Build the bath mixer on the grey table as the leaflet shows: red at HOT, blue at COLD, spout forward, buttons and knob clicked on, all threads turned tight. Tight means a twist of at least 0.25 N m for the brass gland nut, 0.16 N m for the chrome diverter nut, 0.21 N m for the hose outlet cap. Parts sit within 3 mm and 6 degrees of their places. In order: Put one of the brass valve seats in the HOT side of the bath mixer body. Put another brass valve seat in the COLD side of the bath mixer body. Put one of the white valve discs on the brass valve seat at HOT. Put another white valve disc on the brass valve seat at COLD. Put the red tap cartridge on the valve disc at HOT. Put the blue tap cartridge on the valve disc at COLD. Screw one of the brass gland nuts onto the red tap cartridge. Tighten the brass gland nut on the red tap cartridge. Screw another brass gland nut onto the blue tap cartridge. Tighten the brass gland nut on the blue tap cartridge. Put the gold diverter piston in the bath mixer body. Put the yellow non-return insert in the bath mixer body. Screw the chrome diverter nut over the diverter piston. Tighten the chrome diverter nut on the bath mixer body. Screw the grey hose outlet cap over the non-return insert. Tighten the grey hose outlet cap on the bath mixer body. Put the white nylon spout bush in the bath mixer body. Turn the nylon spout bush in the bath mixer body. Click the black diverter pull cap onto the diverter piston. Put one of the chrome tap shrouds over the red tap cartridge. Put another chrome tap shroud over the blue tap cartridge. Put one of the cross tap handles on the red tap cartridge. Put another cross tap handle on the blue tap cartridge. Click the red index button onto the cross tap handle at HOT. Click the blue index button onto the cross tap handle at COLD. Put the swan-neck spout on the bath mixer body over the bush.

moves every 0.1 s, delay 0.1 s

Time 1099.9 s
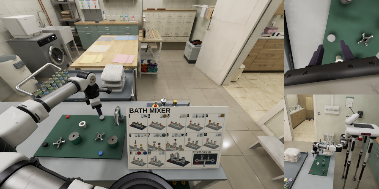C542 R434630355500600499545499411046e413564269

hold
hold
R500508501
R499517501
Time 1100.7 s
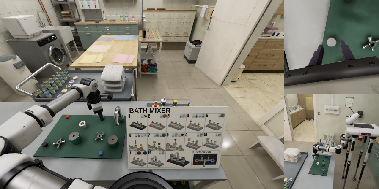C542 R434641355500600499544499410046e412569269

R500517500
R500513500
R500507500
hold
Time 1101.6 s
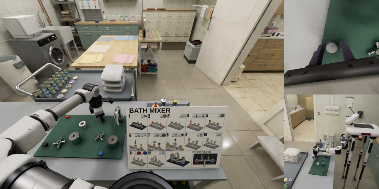C542 R434648355500600499545499411046e412573270

hold
hold
R500499500
R500493500
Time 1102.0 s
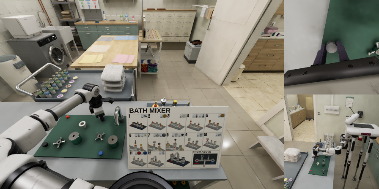C542 R434648355500600499545499411029e412573270

R502487501501500500492
R511481507500499500500e502496506
R524479515500497500500e506493517
R539480524500489500500
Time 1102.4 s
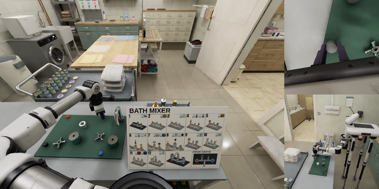C542 R437642357500600500546500411029e412572271

R548482530500480500500
R552484532499469499500
R552487532500462499500
R551488530500457499500
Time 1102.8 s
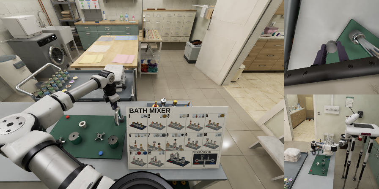C542 R455635369500600499572499431029e419568285

R551489528500456500500
R553489525500456500500
R554489522500456500500
R555489518500456499500
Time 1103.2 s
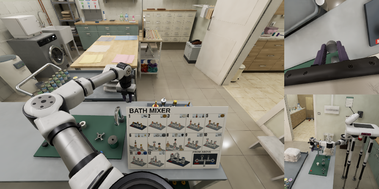C542 R476630380500600499599500485029e430564301

R555489514500456499500
R556489510500456500500
R557489507500455500500
R558488503500456500500e534490522
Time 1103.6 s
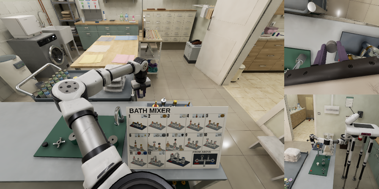C542 R499626386501600500589500545029e443559313

R558489499500456500500
R558489496500456500500
R558490493500456500500
R560493491500460500500
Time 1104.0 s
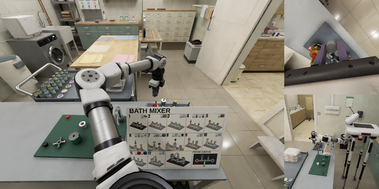C542 R522622386500600501547499588029e457555321

R561497491500466500500
R559507491500477500500
R553516492500486499500
R536523495
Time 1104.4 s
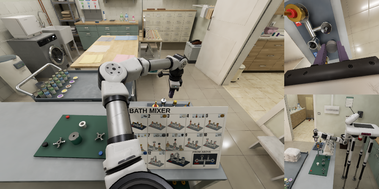C542 R547622382499600501507499600029e474552327

R517523498
R505515499500500500500
hold
hold
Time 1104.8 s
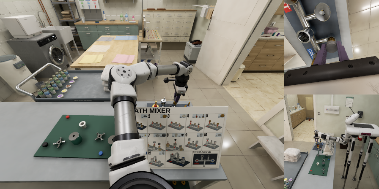C542 R554630381500600501504499600029e481556330

hold
hold
Re504490498
Re507482496
hold
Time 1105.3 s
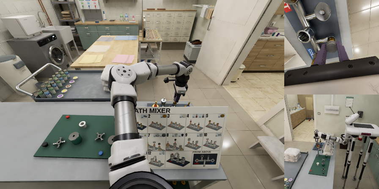C542 R554630381499600501504499600029e481554330

hold
hold
hold
R500500500
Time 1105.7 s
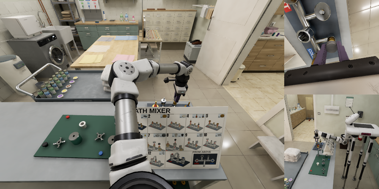C542 R554630381499600501504499600029e483551329

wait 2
R500504500
R500509500
R500511500
R500509501
R500505501500511500500
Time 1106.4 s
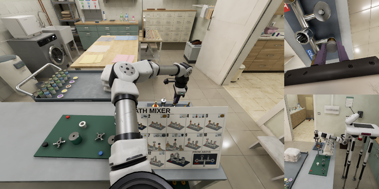C542 R554632381499600501504499600029e483553330

R500502500500525500500
R500501501500541500500
R500501501500552500500
R500501501500557500500
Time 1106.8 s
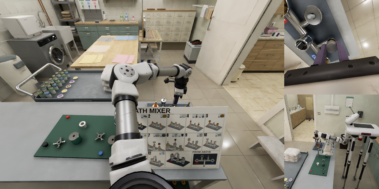C542 R554634381499600500534500594029e482555331

R500501501500559499500
R500501500500559499500
R500501500500559500500
R500501500500559500500
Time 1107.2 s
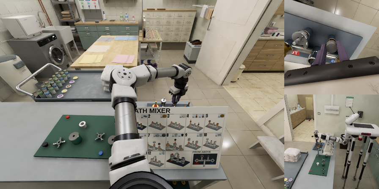C542 R554634381500600500592500540029e481559331

R500501501500560499500
R500501501500560499500
R499501501500559500500
R499501501500559499500
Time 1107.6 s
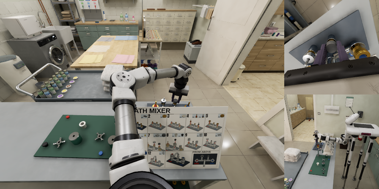C542 R554634381499600499591500459029e480563332

R499501501500559499500
R499501501500559499500
R499501501500559500500
R499501501500552500500
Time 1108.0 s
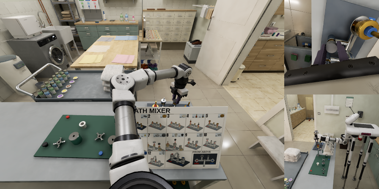C542 R554634381499600499531499405029e480566333

R499501501500542500500
R499501501500526500500
hold
R499501501500502500500
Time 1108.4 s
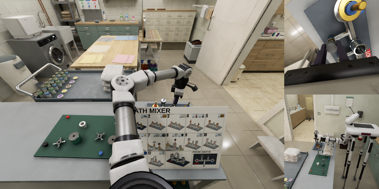C542 R554634381499600499472499404029e479568333

hold
hold
R499501501500499500510
hold
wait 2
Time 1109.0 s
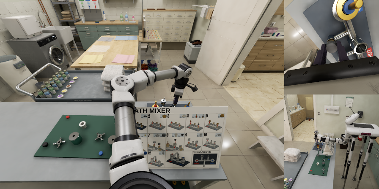C542 R554634381499600499470499405029e479568333

hold
hold
R500499500500495500500
R501499500500483500500
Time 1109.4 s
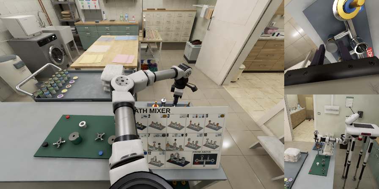C542 R554634381499600499471499404039e479568333

R501499500501469500500
R501499500501455500500
R500499499500447500500
R500500500500443500500
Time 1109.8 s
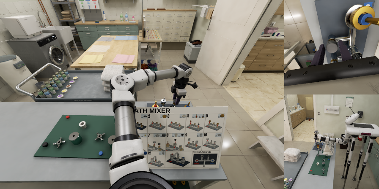C542 R554634381499600500519500402039e479566333

R500500500500443500500
R500500500500443500500
R500500500500443500500
R500500500500443500500
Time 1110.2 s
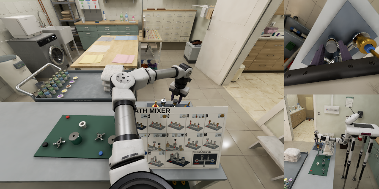C542 R554634381499600500584501445039e480564332

R500500500500443500500
R500500500500443500500
R500500500500443500500
R501499500500443500500
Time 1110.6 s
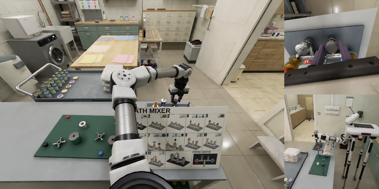C542 R554634381499600500598501522039e481561332

R500500500500443500500
R500500500500443500500
R500500500500443500500
R500500500500443500500
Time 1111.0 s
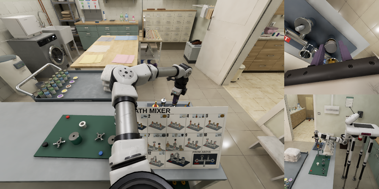C542 R554634381499600500552500585039e482557331

R500500500500446500500
R500500500500455500500
R500500500500467500500
R500500500500483500500
